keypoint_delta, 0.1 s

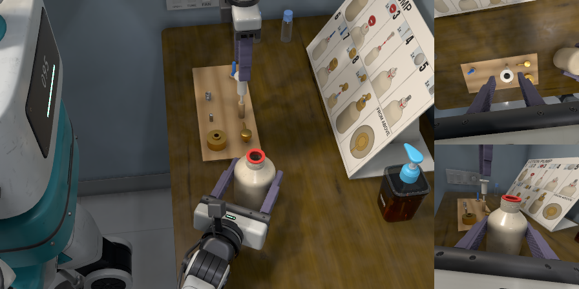R 61 855 648, 36 17 92, 93 1 -37, 79. L 39 762 857, 1 100 0, 11 0 -99, 52. Base. Camera 926, -1 76 64, 100 2 0

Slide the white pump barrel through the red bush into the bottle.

R500499500506502498494502503 L499509499 B500500500
